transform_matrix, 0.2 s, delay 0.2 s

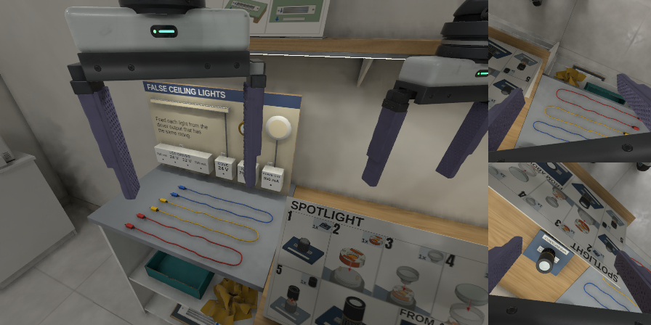R 394 -323 403, 0 0 -100, 0 100 0, 128. L 373 14 444, 0 0 -100, 0 100 0, 128. Base. Camera 160 -15 595, 84 -14 -52, -16 -99 0
right matrix: -1.000 0.002 -0.001 0.394 0.002 1.000 0.000 -0.323 0.001 0.000 -1.000 0.403; gripper: 0.128
left matrix: -1.000 -0.001 -0.002 0.373 -0.001 1.000 0.000 0.014 0.002 0.000 -1.000 0.444; gripper: 0.128
base: 0.000 0.000 0.000

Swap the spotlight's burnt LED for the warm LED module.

right matrix: -1.000 0.002 0.001 0.392 0.002 1.000 0.000 -0.323 -0.001 0.000 -1.000 0.404
left matrix: -1.000 0.000 -0.001 0.372 0.000 1.000 0.001 0.013 0.001 0.001 -1.000 0.444
base: 0.062 0.001 0.051
